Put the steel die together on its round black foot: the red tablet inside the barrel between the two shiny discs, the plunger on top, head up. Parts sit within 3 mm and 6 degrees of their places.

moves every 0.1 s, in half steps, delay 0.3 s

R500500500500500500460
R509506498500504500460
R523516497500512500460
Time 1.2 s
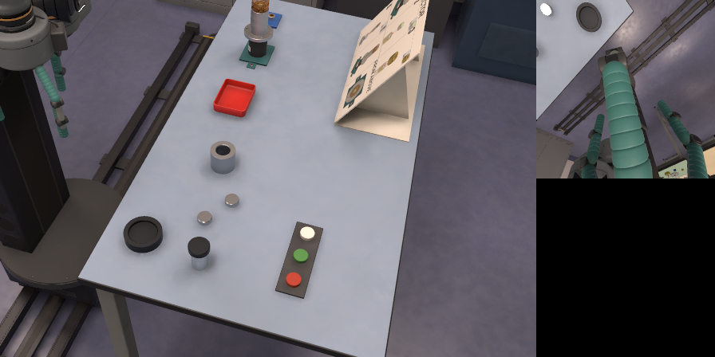C550 R412695449500600501471501404128e405604505

R542526497500520500460
R556536495500526500460
R565542493499530498460
R570546494499534498460
R573548494499536498461
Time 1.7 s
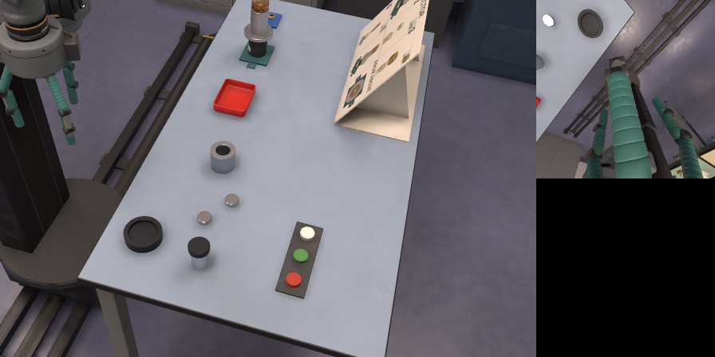C550 R418699448500600501460501408103e407605503

R575550493499536498500
R576550492499536498500
R575550493499536498500
R572550493497536500500
R575550493497536500500
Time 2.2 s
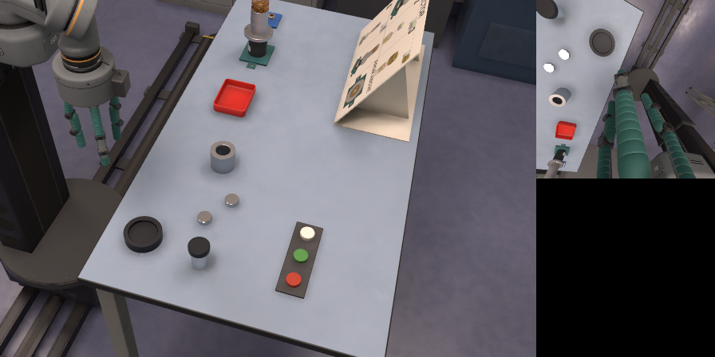C550 R438712447500600502432501427058e418609495

R575552493497536497500
R575552493497536497500
R572552493497536497500
R572552493499536498500
R572554493499536498500
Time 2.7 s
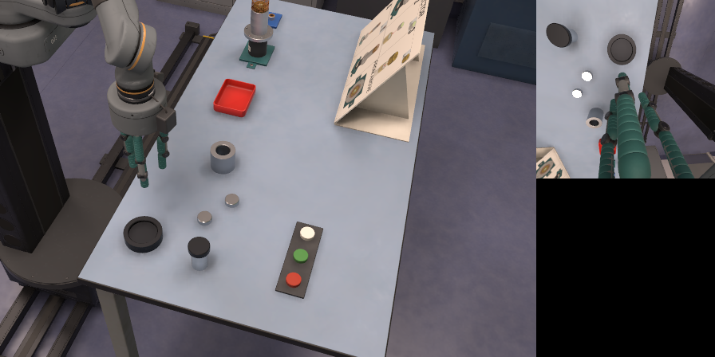C550 R458727445499600501411500454051e433619488

R570556491497536497500
R565552493497534497500
R555548494499530498500
R540540495499522498500
R525530495497516497500
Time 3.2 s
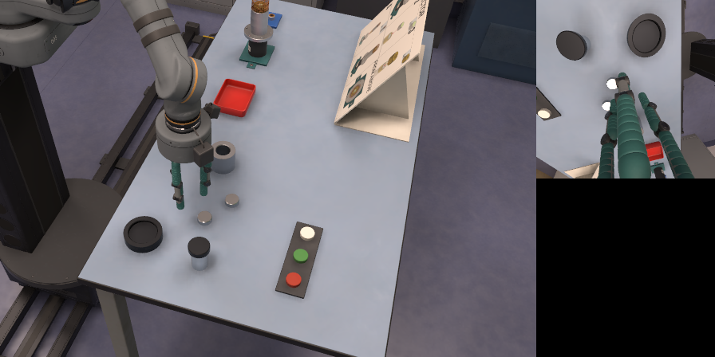C550 R477742443499600501401499487051e447633482

R512516498497508497500
R502506499
hold
R500500500500500500500
hold
